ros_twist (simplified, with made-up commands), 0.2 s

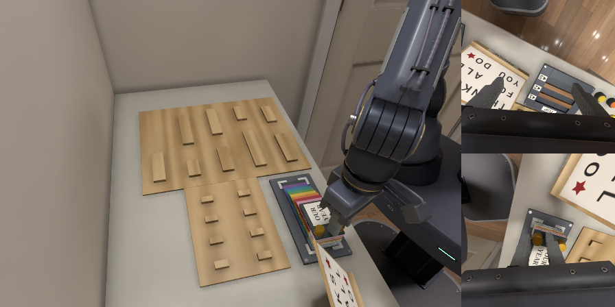R 394 -81 67, -1 0 -100, 100 4 -1, 24. L 460 183 196, 0 0 -100, 0 100 0, 110. Base. Camera 747 60 551, -42 -58 -70, -83 56 3

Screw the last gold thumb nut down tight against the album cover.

right_twist: {linear: {x: 0.001, y: 0.001, z: 0.002}, angular: {x: -0.01, y: 0.01, z: 1.93}}
right_gripper: {position: 0.024}
left_twist: {linear: {x: 0.000, y: 0.000, z: 0.000}, angular: {x: 0.00, y: 0.00, z: 0.00}}
left_gripper: {position: 0.110}
cmd_vel: {linear: {x: 0.000, y: 0.000}, angular: {z: 0.00}}
